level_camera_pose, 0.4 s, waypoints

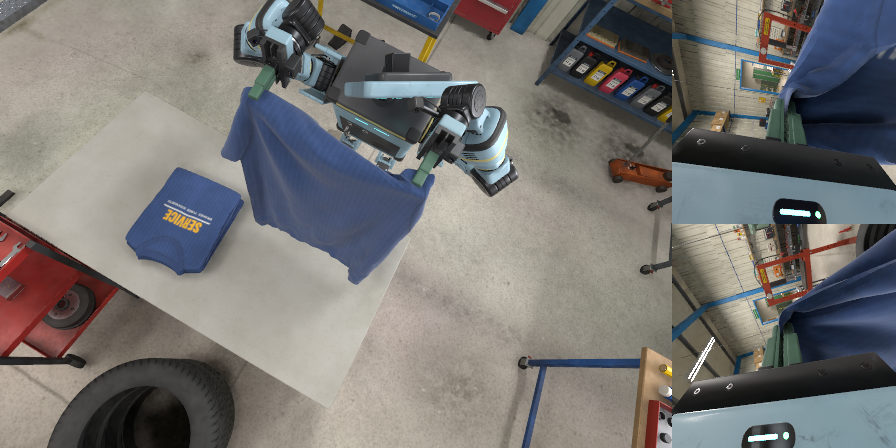R -79 538 493, -41 18 -89, 9 98 16, 3. L 243 533 323, -50 16 -85, 7 99 15, 3. Base. Camera 2043, 14 91 38, 99 -15 0
R480635373459518411509598516003 L561633331450516415507599515003 B500500500

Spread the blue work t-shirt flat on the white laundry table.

R480634373459518411508598516005 L561633331451516415507599515001 B507500500
